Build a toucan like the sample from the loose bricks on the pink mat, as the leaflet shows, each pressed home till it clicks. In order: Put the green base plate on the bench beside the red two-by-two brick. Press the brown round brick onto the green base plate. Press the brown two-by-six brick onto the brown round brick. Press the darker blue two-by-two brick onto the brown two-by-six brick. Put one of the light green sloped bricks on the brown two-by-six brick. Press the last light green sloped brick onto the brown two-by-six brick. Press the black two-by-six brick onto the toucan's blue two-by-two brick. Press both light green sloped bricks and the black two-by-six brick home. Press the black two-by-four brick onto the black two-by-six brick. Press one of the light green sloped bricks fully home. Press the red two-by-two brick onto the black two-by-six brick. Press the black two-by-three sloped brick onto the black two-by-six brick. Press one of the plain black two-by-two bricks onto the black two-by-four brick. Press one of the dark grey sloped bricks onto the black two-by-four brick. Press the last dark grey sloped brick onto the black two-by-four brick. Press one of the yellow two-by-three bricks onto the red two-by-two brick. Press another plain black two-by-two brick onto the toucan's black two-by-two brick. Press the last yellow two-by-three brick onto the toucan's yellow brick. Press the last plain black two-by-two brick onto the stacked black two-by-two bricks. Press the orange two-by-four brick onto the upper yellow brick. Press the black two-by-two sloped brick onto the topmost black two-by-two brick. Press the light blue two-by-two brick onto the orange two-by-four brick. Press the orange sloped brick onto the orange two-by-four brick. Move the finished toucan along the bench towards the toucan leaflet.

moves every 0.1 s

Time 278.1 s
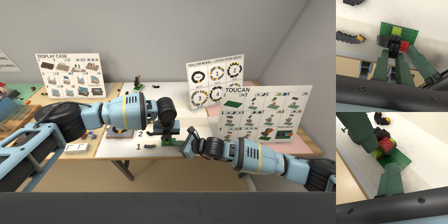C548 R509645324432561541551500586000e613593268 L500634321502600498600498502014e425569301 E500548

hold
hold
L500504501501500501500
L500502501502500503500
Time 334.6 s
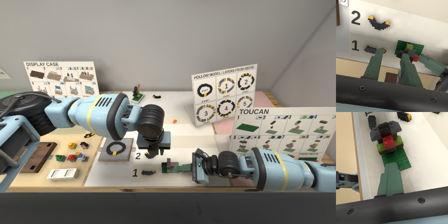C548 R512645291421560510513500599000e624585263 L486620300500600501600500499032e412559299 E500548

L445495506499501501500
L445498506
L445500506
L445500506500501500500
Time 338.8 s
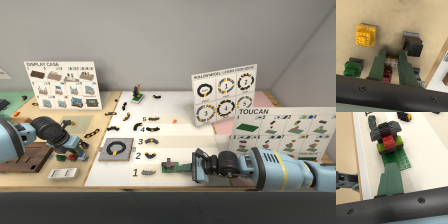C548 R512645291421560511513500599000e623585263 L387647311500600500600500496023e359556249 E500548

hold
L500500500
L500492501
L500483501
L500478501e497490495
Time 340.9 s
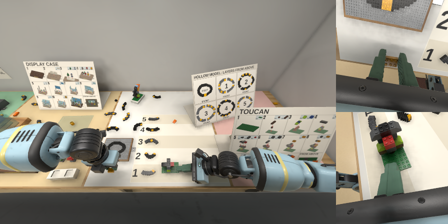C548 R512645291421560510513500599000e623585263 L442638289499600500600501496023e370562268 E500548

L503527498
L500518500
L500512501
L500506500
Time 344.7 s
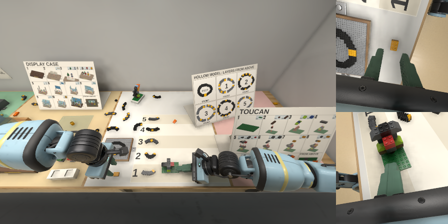C548 R512645291421560511513500599000e624585263 L443634287500600500497500400030e371555271 E500548

L499526497500496500500
L499523499
L499520499
L500517500
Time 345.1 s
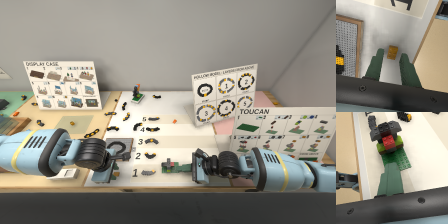C548 R512645291421560511513500599000e624585263 L442645286500600500501500400030e372560271 E500548

L500510500
L500504500
hold
hold
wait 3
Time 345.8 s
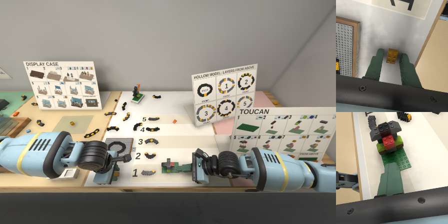C548 R512645291421560511513500599000e624585263 L442647286500600500501500400030e373562271 E500548

L500500500500500500470
hold
hold
hold
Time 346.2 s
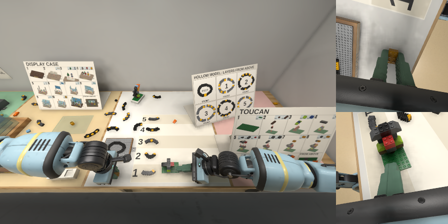C548 R512645291421560511513500599000e624585263 L442647286500600500501500400015e373562271 E500548

L500498501
L500486501e498490501
L500472500e496483499
L500461500
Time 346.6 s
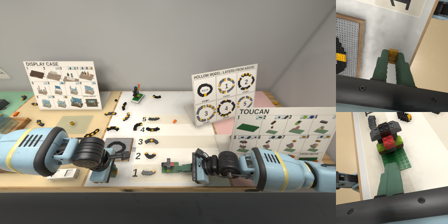C548 R512645291421560510513500599000e624585263 L442639286500600500501500400015e372558271 E500548

L503455501
L516458502
L530466504
L541478506e534491539
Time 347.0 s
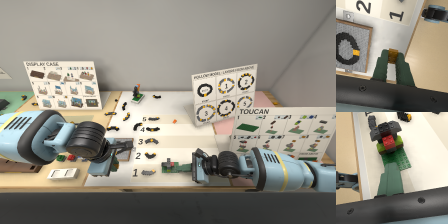C548 R512645291421560511513500599000e624585263 L451622287500600500501500400015e374551276 E500548

L547487506
L550494506
L550497507
L550500507
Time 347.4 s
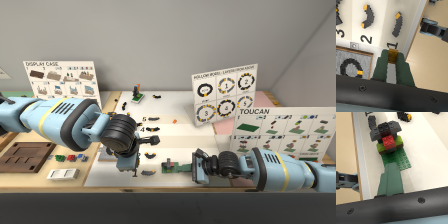C548 R512645291421560511513500599000e624585262 L473619289500600500501500400015e394551292 E500548

L550500506
L550502506e551502520
L550503507
L549506507500501500500
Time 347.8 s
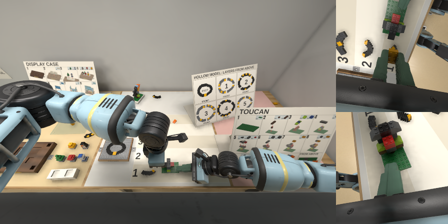C548 R512645291421560511513500599000e624585263 L494621292499600499501499400015e416552302 E500548

L545510506
L531514504
L517516503501500499500
L506511501
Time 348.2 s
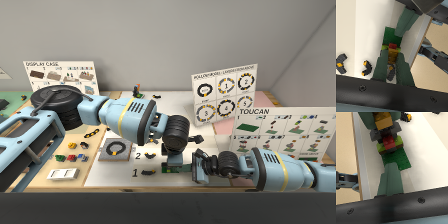C548 R512645291421560511513500599000e624585263 L506626293499600500500500400015e431557303 E500548

hold
hold
L500500501
hold
L500504500
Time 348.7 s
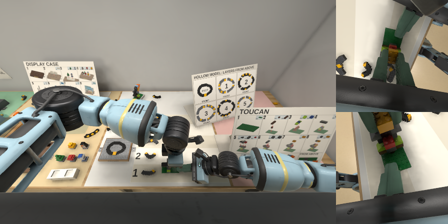C548 R512645291421560511513500599000e624585263 L506627293500600500500500400015e431558303 E500548

L500509500
L500512500
L500513499
L500512499500499500500
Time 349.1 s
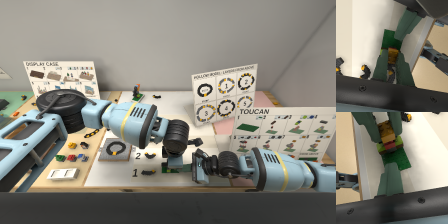C548 R512645291421560511513500599000e624585263 L507631293500600500500500400015e431561303 E500548

L500510500
L500506501
hold
hold
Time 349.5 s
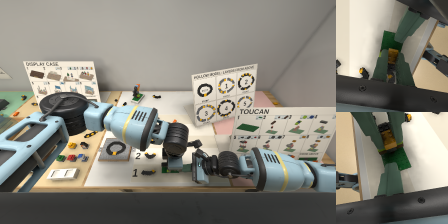C548 R512645291421560511513500599000e624585263 L507634293500600500501500400015e432562303 E500548

hold
L499501500
L498503501
L498503501
L498503501
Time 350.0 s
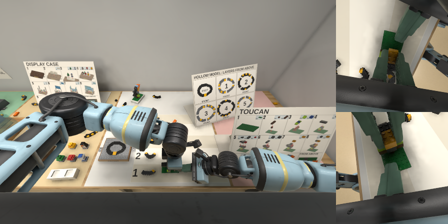C548 R512645291421560511513500599000e624585263 L506634293500600500501500400015e431562303 E500548

hold
L499502501
L499501500
hold
L499501499
hold
L500501499
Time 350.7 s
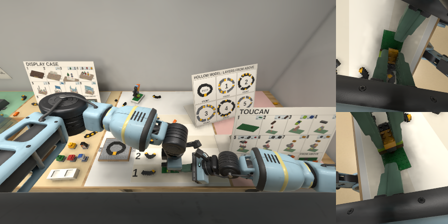C548 R512645291421560511513500599000e624585263 L506634293500600500501500400015e431562302 E500548

hold
hold
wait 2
L500501501
hold
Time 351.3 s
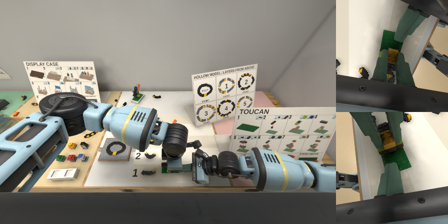C548 R512645291421560511513500599000e624585263 L506634293500600500501500400015e431562302 E500548

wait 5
L499502501
L498502501
L498503501501500500500
L498504501
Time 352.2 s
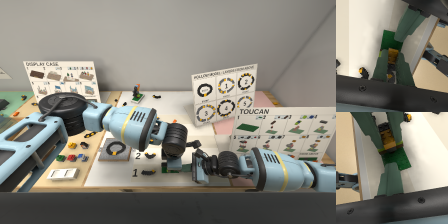C548 R512645291421560511513500599000e624585263 L506634293500600500501500400015e431562303 E500548

hold
L498504501500499500500
hold
hold
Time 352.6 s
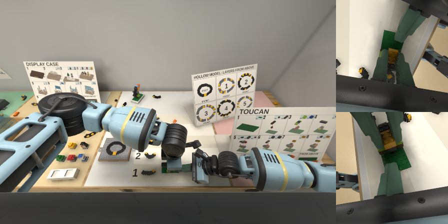C548 R512645291421560511513500599000e624585263 L506634293501600501501501400015e430563302 E500548

R501507499 L497505500
L496507500500500501500
hold
R501508500 L495507501
L495508501
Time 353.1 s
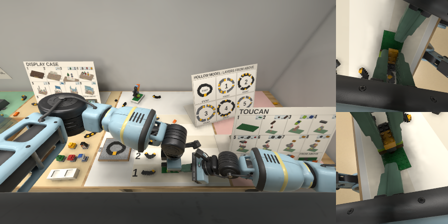C548 R512645291421560511513500599000e623585263 L506634293501600501501501400015e430563303 E500548

hold
hold
L498504500
L500500500499500502510
hold
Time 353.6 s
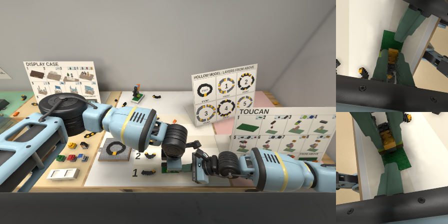C548 R512645291421560511513500599000e624585263 L506634293500600501501501400017e431563302 E500548

hold
L500499501
hold
L500494501
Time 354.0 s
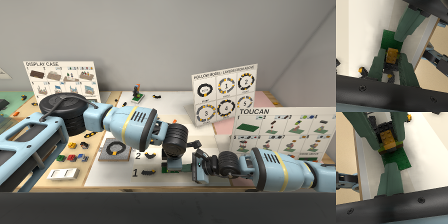C548 R512645291421560511513500599000e624585263 L506634293500600500501500400025e431563303 E500548

R501507499 L500490501
R501503499 L500492501
R504498499
R514490498
